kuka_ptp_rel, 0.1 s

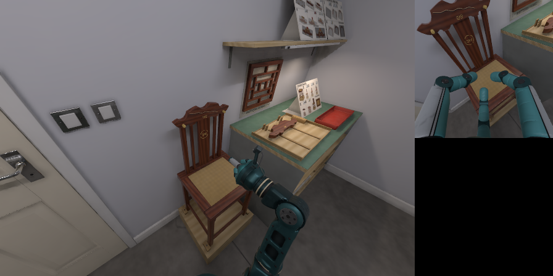R joints -33 21 134 75 -80 117, 330 395 189, 19 87 -45, 63 -46 -63, 30, tips 0 -23 153, 20 12 152, -20 12 153. Torso joints 497. Base. Head 67 36. Camera 64 80 607, 32 74 -59, 92 -39 0

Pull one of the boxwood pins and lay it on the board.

PTP_REL {A1 -2.71, A2 0.72, A3 -2.69, A4 1.27, A5 1.89, A6 -4.16}
